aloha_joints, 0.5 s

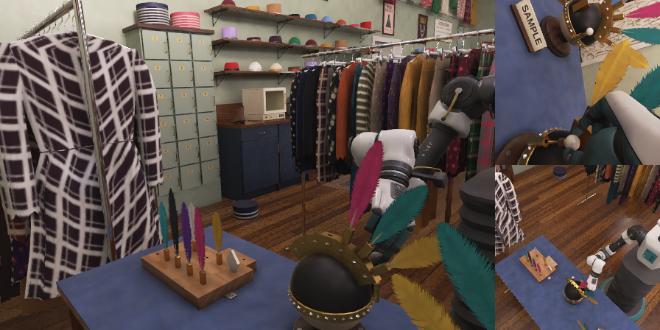R joints 23 20 117 -151 92 140, 497 -175 194, 30 -30 -91, 71 71 0, 7, tips 15 31 125, 15 62 126, 7 45 64, -10 43 57, -22 41 52. Torso joints 332. Base. Camera 1070 105 506, -65 -73 -21, -74 68 -5
[0.402, 0.352, 2.038, -2.632, 1.599, 2.445, 0.08, 0.015, 0.031, 0.125, 0.015, 0.062, 0.126, 0.007, 0.045, 0.064, -0.010, 0.043, 0.057, -0.022, 0.041, 0.052, 0.332, 0.000, 0.000, 0.000]

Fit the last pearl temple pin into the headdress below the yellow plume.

[0.390, 0.340, 2.028, -2.649, 1.586, 2.430, 0.00, 0.015, 0.039, 0.122, 0.016, 0.053, 0.124, 0.007, 0.044, 0.065, -0.011, 0.043, 0.057, -0.021, 0.041, 0.052, 0.332, 0.000, 0.000, 0.000]
